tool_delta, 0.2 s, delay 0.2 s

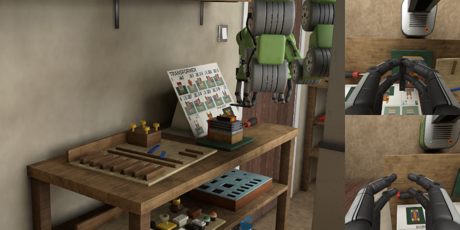R 487 400 2096, 0 100 0, -59 0 -81, 22, tips 18 -19 147, 18 19 147, -18 19 147, -18 -19 146. L 299 371 1862, 3 100 -2, -60 0 -80, 1, tips 19 8 145, 18 -9 145, -18 -9 146, -18 11 146. Base. Camera 536, 0 22 97, 100 -2 0

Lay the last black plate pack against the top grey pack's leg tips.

R500497502500500500501t500499500i500500500m500500500r500500501 L500497501500500500499t500484491i500526485m500527484r500471483 B500500500
